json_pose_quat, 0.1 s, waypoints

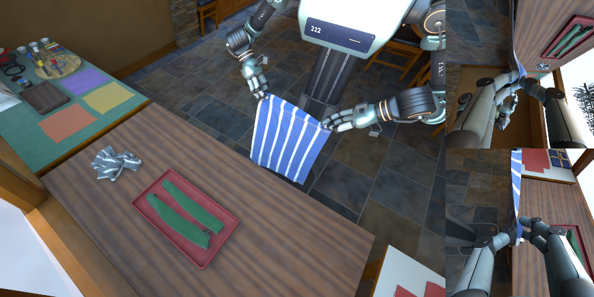R 337 -125 1179, 16 71 -68, 97 0 22, 0, tips 0 -4 143, 12 7 145, -12 5 145. L 339 125 1179, 15 -71 -69, 99 14 7, 0, tips 0 4 143, 12 -3 145, -12 -4 145. Base. Camera 978 168 1724, -49 -38 -78, -61 79 0
{"right": {"position": [0.337, -0.125, 1.179], "rotation": [0.197, -0.619, -0.677, -0.345], "gripper": 0.000, "thumb": [0.000, -0.004, 0.143], "index": [0.012, 0.007, 0.145], "middle": [-0.012, 0.005, 0.145]}, "left": {"position": [0.339, 0.125, 1.179], "rotation": [0.317, 0.614, 0.684, -0.233], "gripper": 0.000, "thumb": [0.000, 0.004, 0.143], "index": [0.012, -0.003, 0.145], "middle": [-0.012, -0.004, 0.145]}, "base": [0.000, 0.000, 0.000]}

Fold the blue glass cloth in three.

{"right": {"position": [0.337, -0.125, 1.161], "rotation": [0.195, -0.624, -0.679, -0.334], "thumb": [0.000, 0.011, 0.135], "index": [0.012, -0.006, 0.139], "middle": [-0.012, -0.007, 0.139]}, "left": {"position": [0.339, 0.125, 1.161], "rotation": [0.312, 0.613, 0.689, -0.230], "thumb": [0.000, -0.012, 0.134], "index": [0.012, 0.009, 0.139], "middle": [-0.012, 0.008, 0.139]}}
